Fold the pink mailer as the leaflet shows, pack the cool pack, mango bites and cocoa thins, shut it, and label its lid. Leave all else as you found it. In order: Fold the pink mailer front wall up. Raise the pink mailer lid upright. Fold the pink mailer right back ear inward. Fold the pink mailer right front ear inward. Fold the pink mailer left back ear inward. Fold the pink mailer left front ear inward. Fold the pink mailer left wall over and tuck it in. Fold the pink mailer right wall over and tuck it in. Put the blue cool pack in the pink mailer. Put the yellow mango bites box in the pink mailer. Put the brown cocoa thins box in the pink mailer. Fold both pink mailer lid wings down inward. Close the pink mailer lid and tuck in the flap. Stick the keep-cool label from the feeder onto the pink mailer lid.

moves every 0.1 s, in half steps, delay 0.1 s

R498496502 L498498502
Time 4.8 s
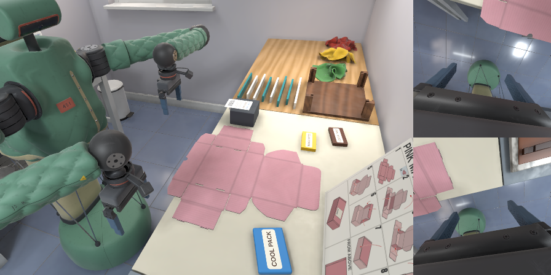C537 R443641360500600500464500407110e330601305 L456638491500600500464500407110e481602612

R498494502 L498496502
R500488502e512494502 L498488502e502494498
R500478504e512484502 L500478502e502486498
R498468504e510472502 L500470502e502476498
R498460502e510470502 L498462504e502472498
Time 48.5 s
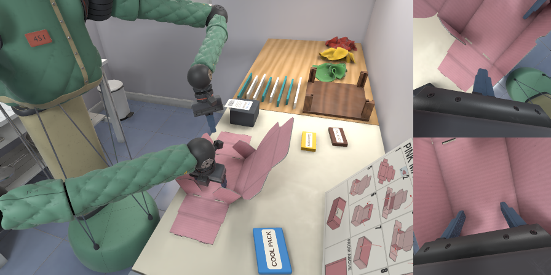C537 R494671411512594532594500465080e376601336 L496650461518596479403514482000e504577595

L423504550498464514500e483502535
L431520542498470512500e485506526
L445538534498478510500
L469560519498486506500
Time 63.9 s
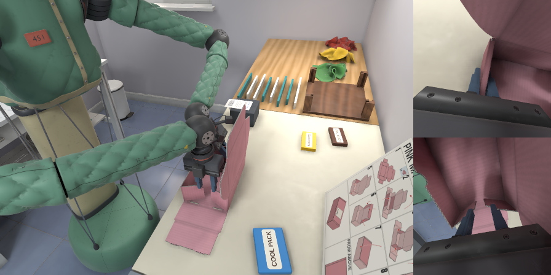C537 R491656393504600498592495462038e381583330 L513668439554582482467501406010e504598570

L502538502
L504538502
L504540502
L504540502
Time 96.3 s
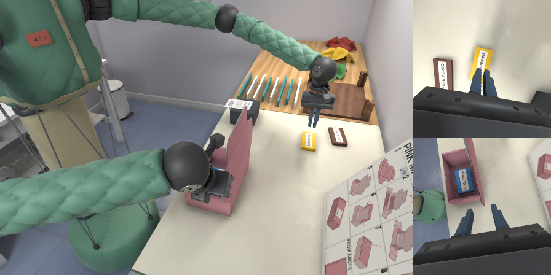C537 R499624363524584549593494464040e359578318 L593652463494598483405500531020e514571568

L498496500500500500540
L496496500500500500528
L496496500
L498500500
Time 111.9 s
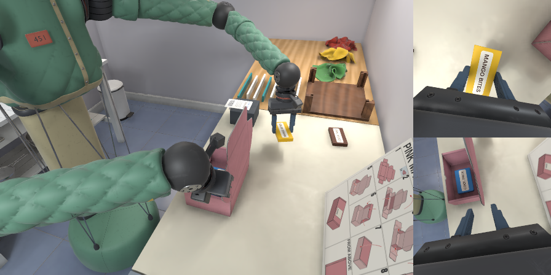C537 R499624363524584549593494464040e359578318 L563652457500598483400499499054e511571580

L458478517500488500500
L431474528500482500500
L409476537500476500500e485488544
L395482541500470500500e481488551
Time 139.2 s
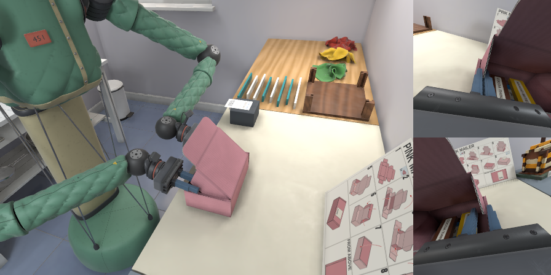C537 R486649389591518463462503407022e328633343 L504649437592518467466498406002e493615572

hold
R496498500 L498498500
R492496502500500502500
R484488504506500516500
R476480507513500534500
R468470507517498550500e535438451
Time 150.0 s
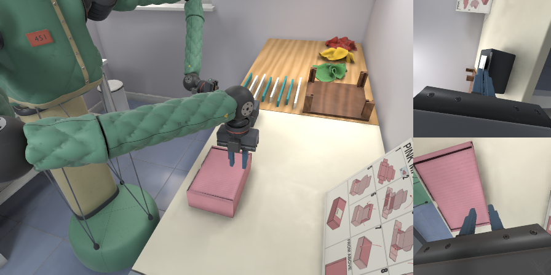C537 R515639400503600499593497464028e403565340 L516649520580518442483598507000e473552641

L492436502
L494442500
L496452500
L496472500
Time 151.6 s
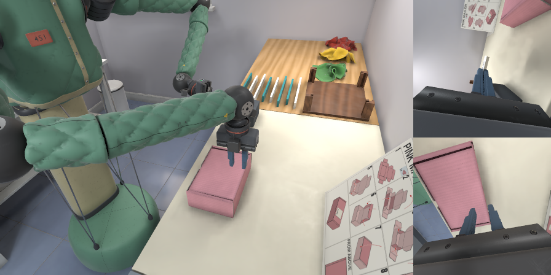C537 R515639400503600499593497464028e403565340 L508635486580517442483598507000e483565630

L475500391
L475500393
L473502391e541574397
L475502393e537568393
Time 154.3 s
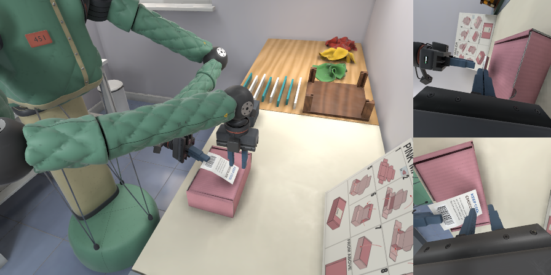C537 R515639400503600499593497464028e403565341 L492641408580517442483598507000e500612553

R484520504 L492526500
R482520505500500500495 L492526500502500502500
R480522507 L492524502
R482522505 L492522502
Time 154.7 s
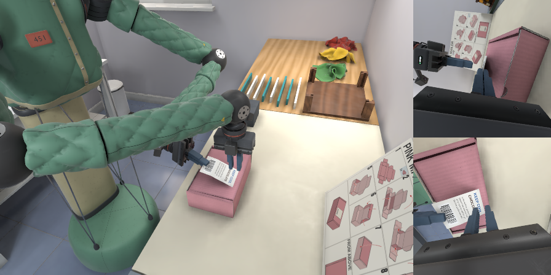C537 R513643400503600499593497464015e402567340 L491646408579520442480598508000e499614553

R484528504 L492522502
R486532504 L494518500e498504492
R488536502
R492532500500498500497 L498500500
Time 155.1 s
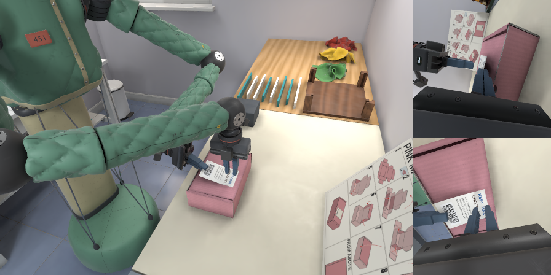C537 R510650402502600499593497464015e400572340 L490651409579521442480598508000e498615552

R496524500
R498514502500500498500 L496498500500500500512
R498508500 L498494500
L498492500
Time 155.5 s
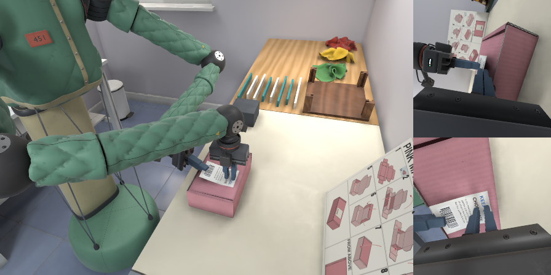C537 R509654401503600499594497465012e400574340 L491651409579521442480598508000e498615553

L496492500
L496492500
L488492506500500502500
L478492513
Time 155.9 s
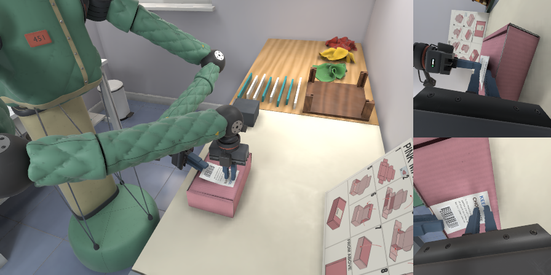C537 R509654401503600499594497465012e400574341 L490650409579521442480598508012e498615553

L469492521502500504500
L463488525502500508510e500498508
R498496500 L461478527506500514500
R494486502500500500508 L461470527509500520520
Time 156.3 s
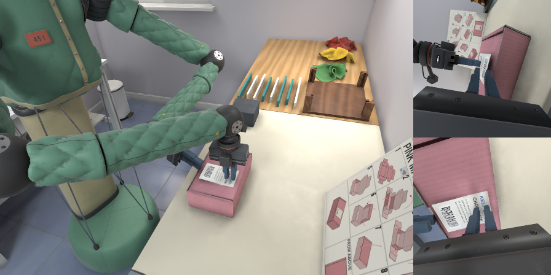C537 R509654401503600499594497465012e400574341 L485649413578524443477597509013e497615555

R474478509502500504500e498492496 L461462527509500526500
R450476517502500506516e488494488 L463462527509500526507
R435486524504500508500e484500486 L465462525509500524500
R431500524504500508500 L471470519509500520500
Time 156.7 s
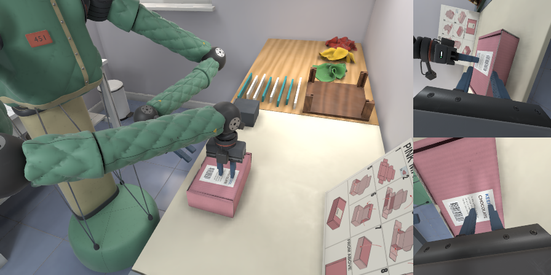C537 R505651403501600499594499465028e398572338 L478643419573540444461591515040e498613558

R452512515502500506500 L482482511
R480522507 L492494502502500504500
R496522502500500502500
R498514500
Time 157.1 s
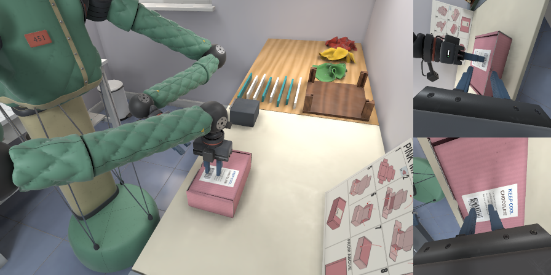C537 R496654407497600501594503465028e395574336 L474639421569549446453586518040e499611559

hold
hold
R498508498498500494500
R498508498496500486500
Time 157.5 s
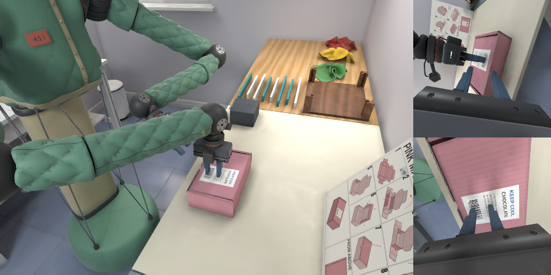C537 R496654407497600501594503465027e395574337 L474639421569549446453586518040e499611559

R498508498494500484500
R498506498494500484500
hold
R498508500500500494500
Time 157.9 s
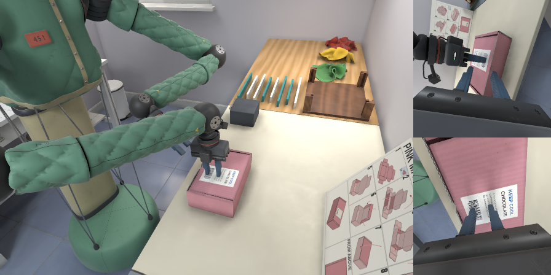C537 R496654407508600497593491465027e392574334 L474639421569549446453586518040e499611559

R498508500500500498500
hold
hold
hold
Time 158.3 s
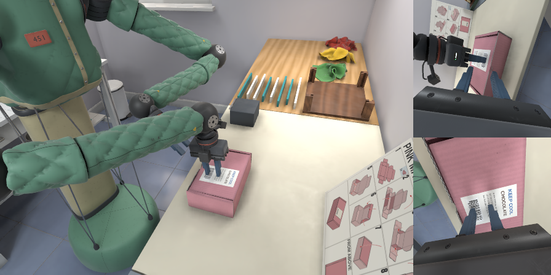C537 R496654407508600497593491465027e392574334 L474639421569549446453586518040e499611559

R498500498 L502490514
R496488498500500498503 L509480528
R490464490 L513472540
R483438480500500500505e489468482 L511468544e507466544
R477424469502500504500e483458476 L513468546e507462548
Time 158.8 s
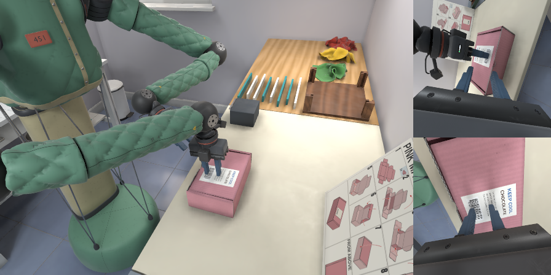C537 R495652406509600497593491465030e391573333 L476636426568549446453586518040e500609564

R471422463502500506504 L513468544e507462546
R471424459502500506500 L511474540e503468542
R473426461502500506500 L511478532e501474536
R477436467 L507486520e501482520
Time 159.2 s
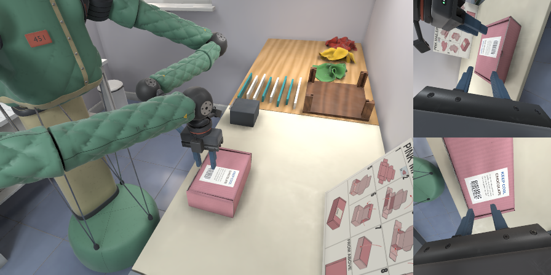C537 R490637399506600498593494465038e385564327 L479630435568549446453586518040e501601574

R481456477502500504500
R490474488
R496490496500500502503
hold
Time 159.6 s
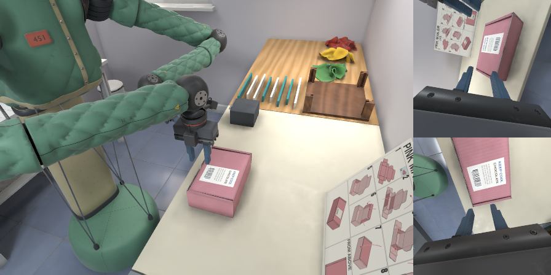C537 R487627394503600499594497465038e381559324 L480629438568549446453586518040e501599578

hold
hold
hold
R496498500
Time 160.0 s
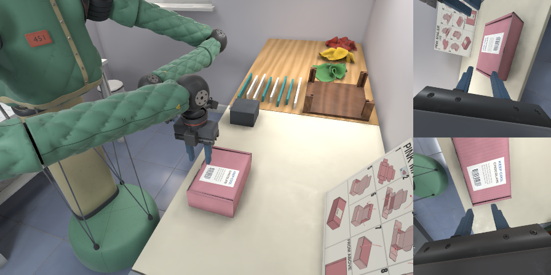C537 R487627394503600499594497465041e382558324 L480629438569549446453586518040e501599578

hold
hold
hold
hold
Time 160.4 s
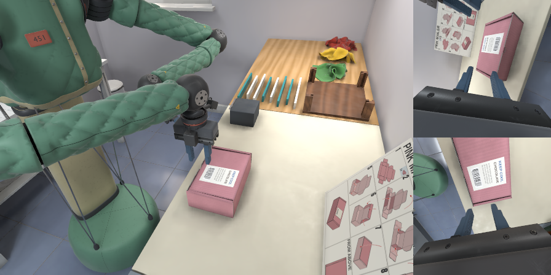C537 R487627394503600499594497465041e382558324 L480629437569549446453586518040e501599578

hold
hold
hold
hold
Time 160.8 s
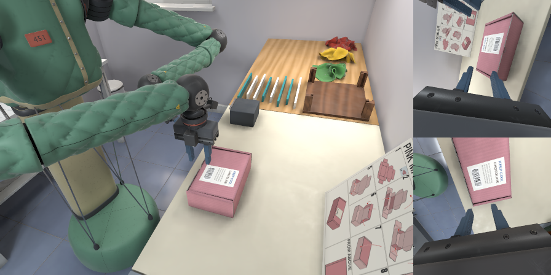C537 R487627394503600499594497465041e382559324 L480629437569549446453586518040e501599578

done
